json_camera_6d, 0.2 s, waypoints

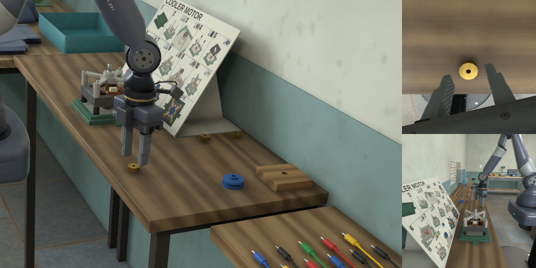R -141 45 1423, -11 92 37, 69 34 -64, 44. Camera 1442, 10 -92 -37
{"arm": {"position": [-0.141, 0.045, 1.423], "rotation": [0.717, -0.188, 0.671, 0.689, 0.336, -0.642], "gripper": 0.044}}

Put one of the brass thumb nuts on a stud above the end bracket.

{"arm": {"position": [-0.141, 0.045, 1.425], "rotation": [0.717, -0.188, 0.671, 0.689, 0.337, -0.642], "gripper": 0.044}}
